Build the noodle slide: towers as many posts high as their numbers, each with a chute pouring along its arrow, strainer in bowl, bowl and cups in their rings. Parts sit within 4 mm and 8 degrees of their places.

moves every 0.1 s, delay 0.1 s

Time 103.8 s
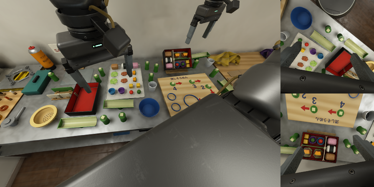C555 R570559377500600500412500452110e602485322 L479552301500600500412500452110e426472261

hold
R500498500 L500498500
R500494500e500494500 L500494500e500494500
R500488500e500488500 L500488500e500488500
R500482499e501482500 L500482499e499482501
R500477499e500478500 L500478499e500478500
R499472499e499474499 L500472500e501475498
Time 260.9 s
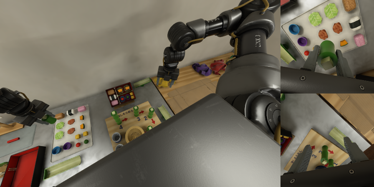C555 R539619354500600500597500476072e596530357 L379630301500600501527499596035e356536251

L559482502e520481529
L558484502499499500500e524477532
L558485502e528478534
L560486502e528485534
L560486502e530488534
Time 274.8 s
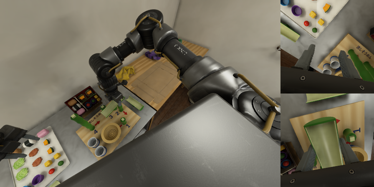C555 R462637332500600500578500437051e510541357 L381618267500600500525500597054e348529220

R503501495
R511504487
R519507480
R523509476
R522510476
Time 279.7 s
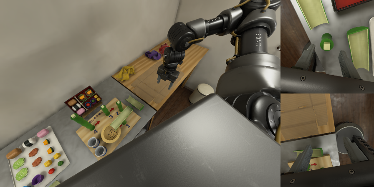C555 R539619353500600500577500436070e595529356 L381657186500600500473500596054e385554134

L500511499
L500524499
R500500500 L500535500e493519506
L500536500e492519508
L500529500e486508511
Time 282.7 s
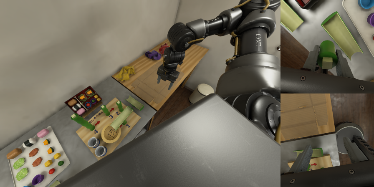C555 R539619353500600500577500436070e595529356 L380651202500600500515500599035e365548154

L499497530500521500500
L499497530500522500500
L499497530500522500500
L500497530500521500500
L500497531500521500500
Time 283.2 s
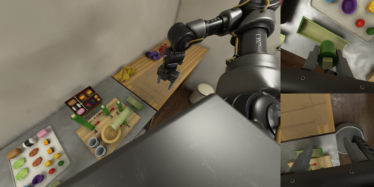C555 R539619353500600500577500436070e595529356 L379650216500600500549500587035e356554168

L500497530500521500500
L500497530500522500500
L500497530500522500500
L500496530500522500500e490506537
L500496530500521501500
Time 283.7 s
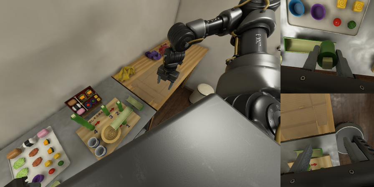C555 R539619353500600500577500436070e595529356 L379649231501600500577500564035e350559184

L500496530500521501500
L501496530500521500500
L502496530500521500500e493495535
L502496529500521500500e494489536
L502496530500521500500e495486537
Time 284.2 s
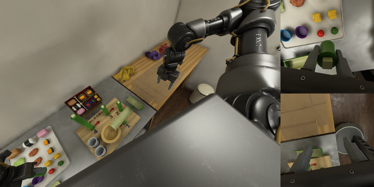C555 R539619353500600500577500436070e595529356 L380646247500600500595500530035e346558202

L502495530500521500500e497487535
L502495530500522500500e498484535
L502495530500522500500e499484534
L503495530500521500500e501487532
L503495530501521500500e504492532
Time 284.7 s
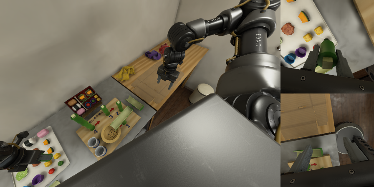C555 R539619353500600500577500436070e595529356 L381644261500600500600500494035e346551219

L504495529501521500500
L504495529500522500500
L504494530500522500500
L504494530500522500500
L505494529500521500500
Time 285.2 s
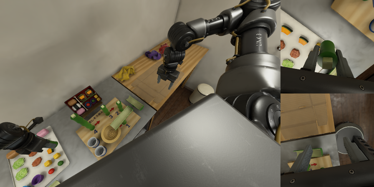C555 R539619353500600500577500436070e595529356 L383642274500600500592500462035e348549233

L506494529500521500500
L507493529501521500500
L507493529501522500500
L507494528500521500500
L507494528500521500500
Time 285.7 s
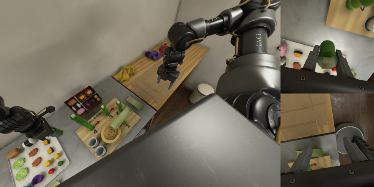C555 R539619353500600500577500436070e595529356 L386638290500600500571500429035e352546245

L508493528500521500500
L509493528501522500500e513489525
L511493528500522500500e516482529
L511492527500522500500e517482528
L513491527500521500500e517484526
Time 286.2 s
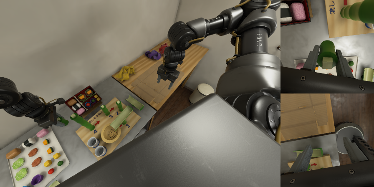C555 R539619353500600500577500436070e595529356 L390636302500600500544500410035e359540258

L513493526501521500500e516491523
L514493525501521500500
L516492524500521500500
L518493523500521500500
L519492522500522500500
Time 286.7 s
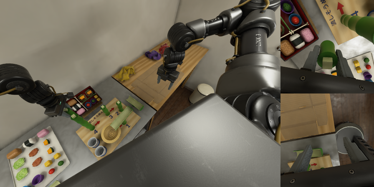C555 R539619353500600500577500436070e595529356 L397632314500600500510500400035e367537269

L521493520500522500500
L523493519500522500500
L525494516501521500500
L526494513501521500500
L527495509500521500500
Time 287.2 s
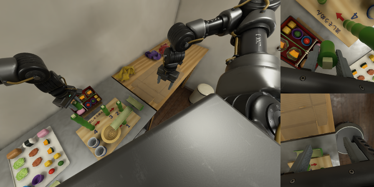C555 R539619353500600500577500436070e595529356 L408629323500600500474501404035e376534278

L529496507500521500500
L530497504500522500500
L531498501500522500500
L530499497500521500500
L528500494500520500500
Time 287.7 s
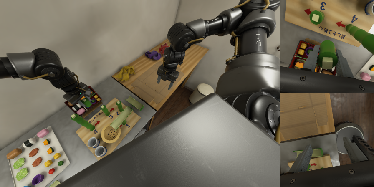C555 R539619353500600500577500436070e595529356 L422628326500600500441500419035e385532285

L523500494500517500500
L517500495500513500500
L509500497500507500500
hold
L500500500
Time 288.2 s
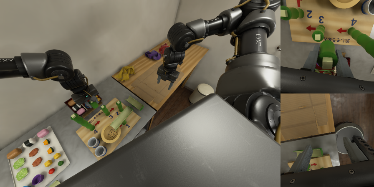C555 R539619353500600500577500436070e595529356 L430628323500600500425500434035e389531288

hold
L500500500
L504503503
L511507508
L515512512
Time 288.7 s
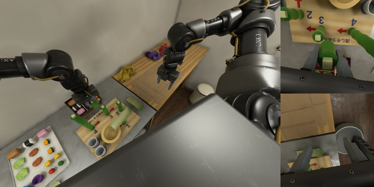C555 R539619353500600500577500436070e595529356 L432629325500600500425500434035e391532289

L514516512
L510518508
L505517504
L501515501
L499513499
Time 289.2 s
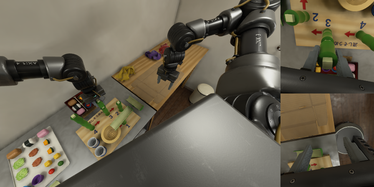C555 R539619353500600500577500436070e595529356 L436636328500600500425500434035e395538293

L499511499
L500510500
L500508500
hold
hold
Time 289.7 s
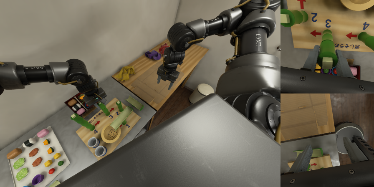C555 R539619353500600500577500436070e595529356 L436641328500600500425500434035e395542294

hold
hold
hold
L501500500500499500519
hold
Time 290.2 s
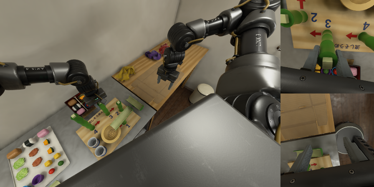C555 R539619353500600500577500436070e595529356 L436641328500600500425500434035e395542294

L500500500
hold
hold
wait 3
L500486500
L498472499500499500518
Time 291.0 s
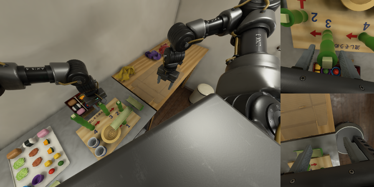C555 R539619353500600500577500436070e595529356 L436641328500600500425500434054e395541294

L488459498500493500500
L476459496500486500500
L460469492500482500500
L448485487500480500500e464488471
L443501481499480500500e460499468
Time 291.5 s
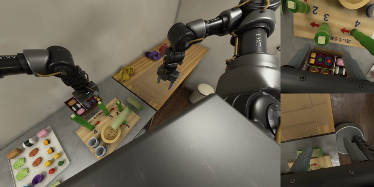C555 R538619353500600500577500436070e595529356 L425625326500600501438500421072e384530285

L443509476500479499500e460505466
L448514470500480500500
L452516467500480500500
L457519462499480500500
L461519459500480500500
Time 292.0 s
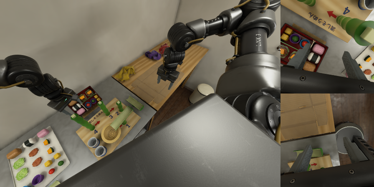C555 R539619353500600500577500436070e595529356 L400630313500600500468500405072e366535267

L465520454500480500500
L469520451500480500500
L475519448500480500500
L480518446500480501500
L485517444499480500500
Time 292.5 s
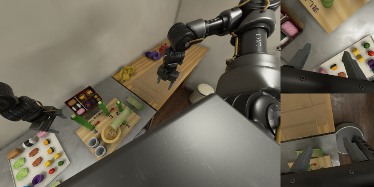C555 R539619353500600500577500436070e595529356 L385639291501600501502501400072e352542244

L489516444499480500500e485512453
L493516442499480500500e487511451
L496515441500480500500e490511449
L500513440500480500500e492517445
L503512439500480500500e494520440
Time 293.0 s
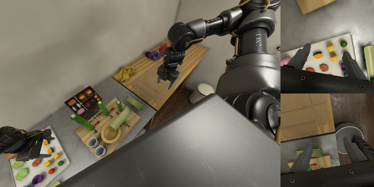C555 R539619353500600500577500436070e595529356 L381648260500600500538500408072e346548219

L506511441500480500500
L508510441500480500500
L511508442499480500500
L512508444499481500500
L511506454499484500500
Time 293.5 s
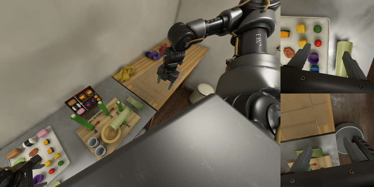C555 R539619353500600500577500436070e595529356 L384652234500600500564500423072e348556191

L508504466500488500500
L504502482
L502501492
hold
hold
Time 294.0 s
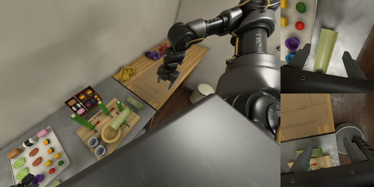C555 R539619353500600500577500436070e595529356 L387653222500600500574500433072e350557181

hold
L496511495
L491523490
L490535489
L492538492
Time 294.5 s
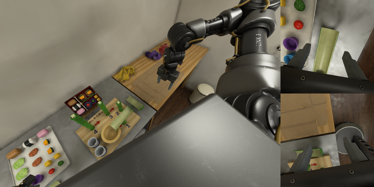C555 R539619353500600500577500436070e595529356 L385659220500600500574500433072e351558178

L496534496e500514503
L498525498
L501513500
hold
hold
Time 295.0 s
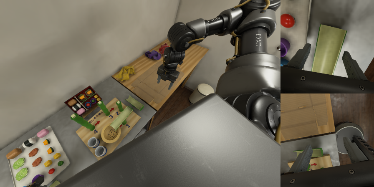C555 R539619353500600500577500436070e595529356 L383671219500600500574500433072e351563181

L500499499500500500468
hold
hold
hold
L500500500
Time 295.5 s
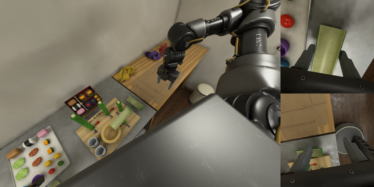C555 R539619353500600500577500436070e595529356 L383671218500600500574500433051e351562180

hold
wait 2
L500486500
L499471502
L497456508500503500500
L495450515500507500500
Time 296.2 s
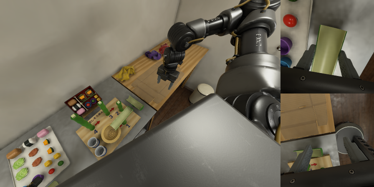C555 R539619353500600500577500436070e595529356 L383662220500600500573500432051e352559177

L491452528500511500500
L487459540499514500500
L487463549499516500500
L490464552499517500500e485486551
Re500499500 L495464552500517501500e488476553
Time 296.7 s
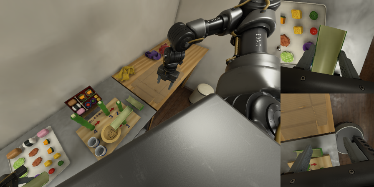C555 R539619353500600500577500436070e595529356 L378642238501600500556499417051e348554189

L499464551500516501500e491466556
L503464550500516500500e496459554
L507465550500516500500e501456554
L510466551500516500500e507455555
L514467551500516500500e511459554
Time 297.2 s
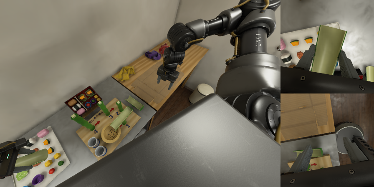C555 R539619353500600500577500436070e595529356 L379627260500600500534500406051e347536216

L519469551500516500500e514466553
L523472549500516500500e516473551
L528475548501516500500e519476550
L532478548501516500500
L537483547500516500500
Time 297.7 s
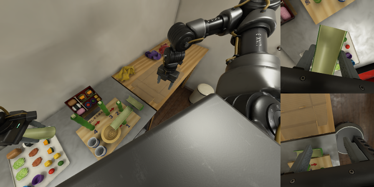C555 R539619353500600500577500436070e595529356 L390613284500600500508500400051e356522241

L541487545500516500500
L545492542500516500500
L547496540500516500500e535492550
L549502537500516500500e537496549
L550506534501516499500e539500546
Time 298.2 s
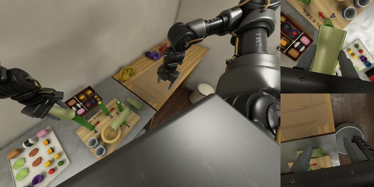C555 R539619353500600500577500436070e595529356 L410608305500600499481499402051e372517267

L552511532501516499500
L552514530501516500500
L552518527500516500500
L552521524500516500500
L552524522500516500500
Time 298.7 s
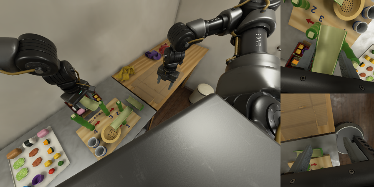C555 R539619353500600500577500436070e595529356 L435615319500600499455499410051e393522287

L549525520501515500500
L541523516501513500500
L530517511501509500500
L516510505500505499500
L505504502
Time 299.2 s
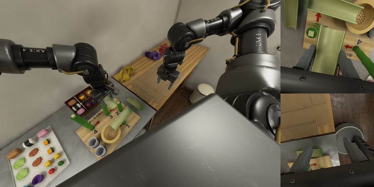C555 R538619353500600500577500436070e594529356 L456625327499600500437499422051e409529298

hold
hold
hold
hold
L500500500
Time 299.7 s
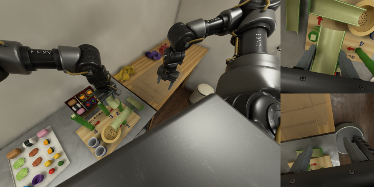C555 R539619353500600500577500436070e595529356 L456625327500600500437500422051e409529298

hold
hold
L514504505497500496500
L528510509493500491500
L534515511492501490500
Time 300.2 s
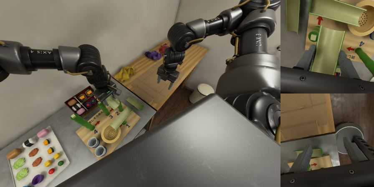C555 R539619353500600500577500436070e595529357 L461627329505600495437500422051e412532300

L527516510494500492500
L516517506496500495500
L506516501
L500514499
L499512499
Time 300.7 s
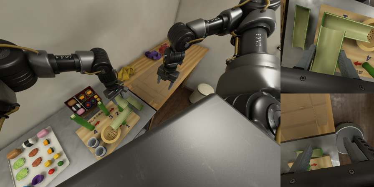C555 R539619353500600500577500436070e595529356 L468634331513599489437499422051e416541302

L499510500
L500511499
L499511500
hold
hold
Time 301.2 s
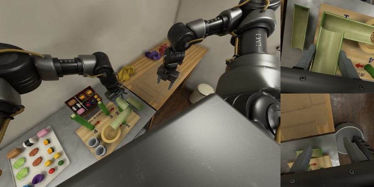C555 R538619353500600500577500436070e594529357 L468637332513599490437500422051e416542303

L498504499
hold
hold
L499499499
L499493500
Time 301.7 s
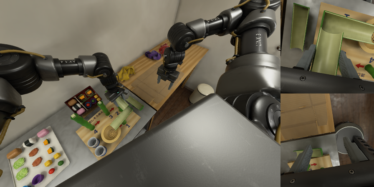C555 R539619353500600500577500436070e595529357 L468638332513599490437500422051e416542302

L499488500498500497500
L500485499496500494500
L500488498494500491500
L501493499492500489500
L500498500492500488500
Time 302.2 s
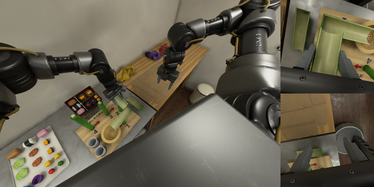C555 R539619353500600500577500436070e595529356 L468633331521596483437500422051e413542301

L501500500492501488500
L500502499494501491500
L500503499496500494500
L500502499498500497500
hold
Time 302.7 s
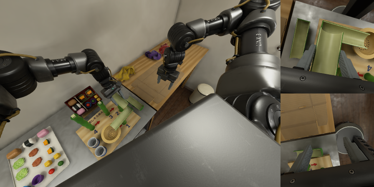C555 R539619353500600500577500436070e595529356 L468633331535590473437502423051e410546300

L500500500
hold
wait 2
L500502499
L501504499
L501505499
